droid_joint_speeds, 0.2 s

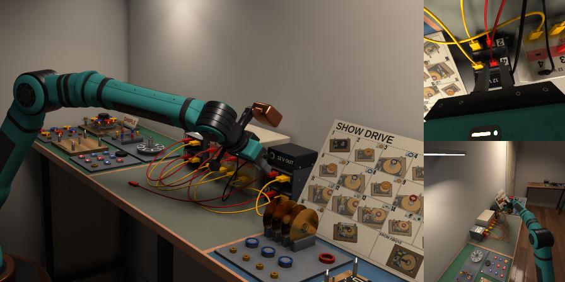R joints 77 28 68 48 66 -77, 424 -894 126, 73 -18 -66, 23 97 0, 22. Camera -761 -1620 576, 77 58 -27, 61 -79 3

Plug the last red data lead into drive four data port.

[0.16, -0.09, 0.01, 0.07, 0.60, -0.45, 0.75]
